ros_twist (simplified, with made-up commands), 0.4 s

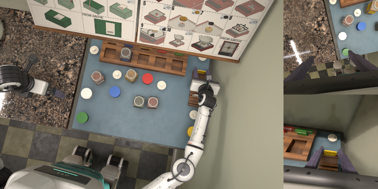R 764 -474 69, 72 6 -69, 8 -100 0, 55. L 440 175 279, 0 0 -100, 0 -100 0, 128. Base. Camera 401 -239 1158, 15 3 -99, 26 -96 1

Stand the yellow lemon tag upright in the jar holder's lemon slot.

right_twist: {linear: {x: 0.000, y: 0.000, z: 0.000}, angular: {x: 0.00, y: 0.00, z: 0.00}}
right_gripper: {position: 0.033}
left_twist: {linear: {x: 0.000, y: 0.000, z: 0.000}, angular: {x: 0.00, y: 0.00, z: 0.00}}
left_gripper: {position: 0.128}
cmd_vel: {linear: {x: 0.000, y: 0.000}, angular: {z: 0.000}}
